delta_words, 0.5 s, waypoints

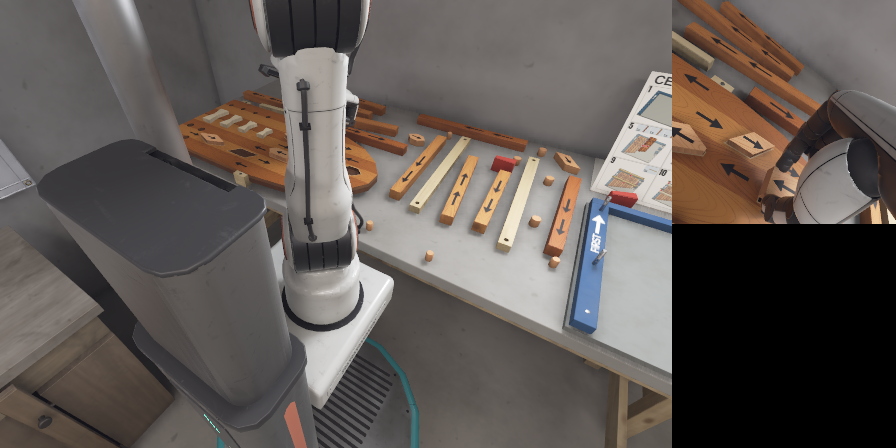R -25 468 853, 0 100 1, 57 -1 82, 18, tips 21 37 176, 22 89 178, 9 64 89, -15 61 79, -31 59 72. Base. Camera 1409, -1 69 73, 100 1 0

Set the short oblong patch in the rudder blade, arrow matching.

R left 1 down 5 tipnear 1 close 15t502515497i502487497m500499501r500500500l501500501 B500500500
